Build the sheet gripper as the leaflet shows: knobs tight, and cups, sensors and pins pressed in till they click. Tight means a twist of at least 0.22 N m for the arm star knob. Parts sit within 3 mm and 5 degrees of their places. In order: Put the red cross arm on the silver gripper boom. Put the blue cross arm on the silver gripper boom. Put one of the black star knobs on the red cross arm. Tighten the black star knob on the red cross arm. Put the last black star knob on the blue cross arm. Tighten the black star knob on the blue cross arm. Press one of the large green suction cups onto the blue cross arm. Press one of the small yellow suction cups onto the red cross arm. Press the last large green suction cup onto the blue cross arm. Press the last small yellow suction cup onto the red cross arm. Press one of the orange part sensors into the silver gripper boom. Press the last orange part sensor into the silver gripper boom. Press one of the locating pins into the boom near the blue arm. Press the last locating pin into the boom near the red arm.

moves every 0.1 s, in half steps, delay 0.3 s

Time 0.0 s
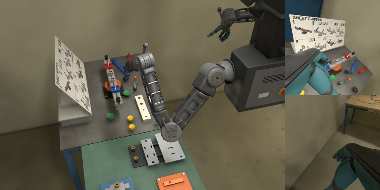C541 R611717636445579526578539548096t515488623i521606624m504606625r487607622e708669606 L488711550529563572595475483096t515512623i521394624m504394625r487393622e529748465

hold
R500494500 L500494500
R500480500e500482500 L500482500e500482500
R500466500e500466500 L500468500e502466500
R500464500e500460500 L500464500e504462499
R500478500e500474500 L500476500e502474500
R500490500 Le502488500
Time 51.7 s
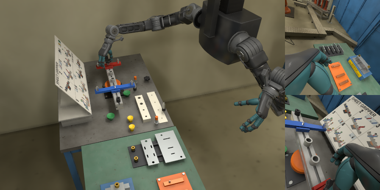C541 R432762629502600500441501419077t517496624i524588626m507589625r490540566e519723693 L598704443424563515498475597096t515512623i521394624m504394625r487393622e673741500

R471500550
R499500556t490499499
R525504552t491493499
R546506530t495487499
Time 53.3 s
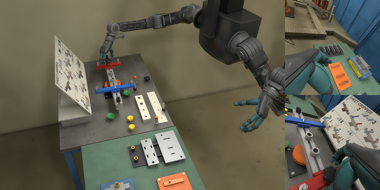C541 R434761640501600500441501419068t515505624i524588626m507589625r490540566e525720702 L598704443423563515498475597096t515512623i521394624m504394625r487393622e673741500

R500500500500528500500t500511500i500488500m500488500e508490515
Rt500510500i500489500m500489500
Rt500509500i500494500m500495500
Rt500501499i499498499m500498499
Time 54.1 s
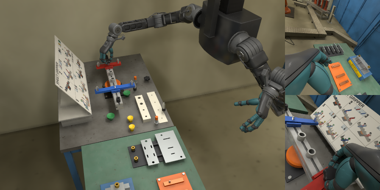C541 R434762640501600500429501430036t515521624i524571625m507572625r490541566e526719704 L598704443423563515498475597096t515512623i521394624m504394625r487393622e673741500

R498500500500560500500t505540484i497477493m499478491r500500497
R498500500500574500500t506539485i497478494m498478492
R496500501500578500500t507536486i497481494m498480492r500500497
R497500503500580500500t509531490i497484495m498483494
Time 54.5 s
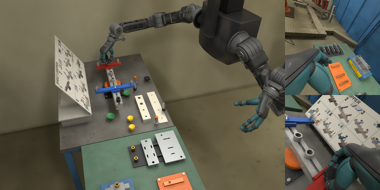C541 R434762640502600499415501447033t512522624i525569625m508571625r490541562e527719705 L598704443423563515498475597096t515512623i521394624m504394625r487393622e673741500

R497500505500574500500t511525493i497488496m499485495r500501497
R499498504500548500500t513521495i498491497m498487496
R499498502500522500500t514517497i498493499m498489497r500501498
Rt513515497i499495499m499490497r500501498
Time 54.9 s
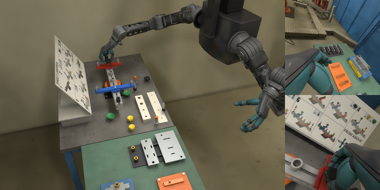C541 R433762639501600498400501497033t508522624i525568625m507572625r490541558e526724701 L598704443423563515498475597096t515512623i521394624m504394625r487393622e673741500

hold
R501500494500504500500m500494498r500501499
R499500496500528500500t511520496i498492498m500493498
R496500499500554500500t511523494i498490497m500491497
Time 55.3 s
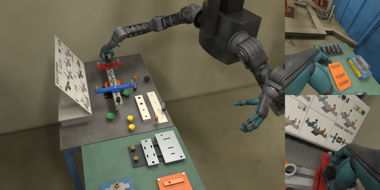C541 R433762641501600499400501507032t512521624i524568625m506568625r490542556e526724700 L598704444424563515499475597096t515512623i521394624m504394625r487393622e673741500

R494500499500570500500t513523494i497489497
R492498500500570500500
R494498499500548500500t519521495i497491498m500494498
Rt520520496i497492498m499495498
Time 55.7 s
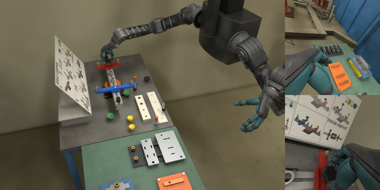C541 R433762641501600499407501537030t507522623i525567625m506566624r490543556e523728694 L598704443424563515498475597096t515512623i521394624m504394625r487393622e673741500

Rt520517497i497494498
R494498501500504500500t518515498m500497499
Rt513510499i498496499m500498499
Rt505504500i499499500m500499500
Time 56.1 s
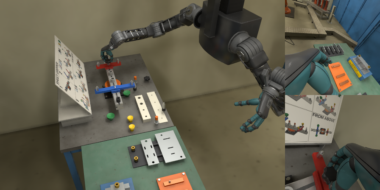C541 R433762641501600499416501554030t504521623i526566625m506567624r490543556e521730688 L598704443424563515498475597096t515512623i521394624m504394625r487393622e673741500

Rt500499500i500501500m500501500
Rt501498500i500503500m500503500
Rt502496500i500505500m500506500
Rt508491501i500515500m500512501r500498504
Rt512491501i499512500m500511501r500497506
Rt514494501i498508500r500498508
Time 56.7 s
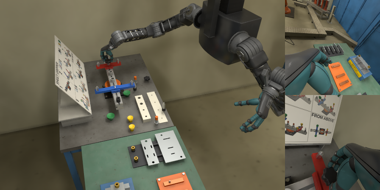C541 R432762641500600499417501555035t502518623i526568625m506568624r490543556e521730688 L598704443423563515498475597096t515512623i521394624m504394625r487393622e673741500

Rt506500500m501503500
Rt501503500r500500504
hold
hold
